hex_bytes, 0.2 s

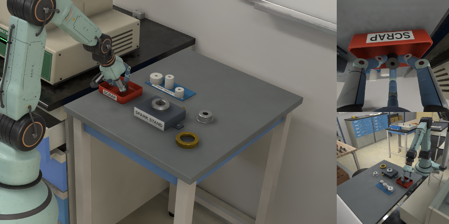R -108 1020 1794, 30 85 44, -33 -34 88, 28, tips 0 -23 146, 18 10 147, -19 11 146. Base. Camera 1058, 3 53 85, 100 -6 0

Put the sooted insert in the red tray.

800800800800800800E6D80079882787485983A79D83B829800800800
